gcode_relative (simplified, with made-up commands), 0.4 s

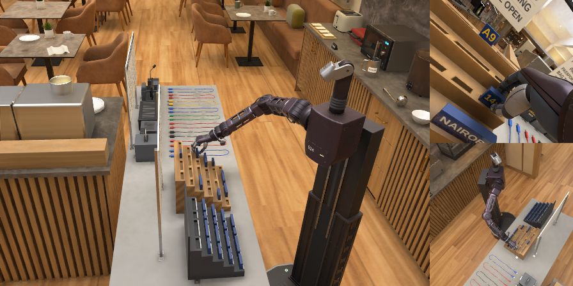R 309 -636 165, 30 -16 -94, 83 -44 34, 20, tips 13 23 105, 20 56 106, 6 55 105, -9 34 55, -18 33 50. Base. Camera 1283 876 1379, -49 -68 -54, -82 56 4

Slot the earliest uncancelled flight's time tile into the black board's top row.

G91 G1 X0.0 Y0.0 Z0.0 A0.0 B0.0 C0.0 S7.9
M100 (thumb) 0.7 6.2 0.1
M100 (index) 0.0 -7.0 0.0
M100 (middle) 0.0 -4.2 -0.1
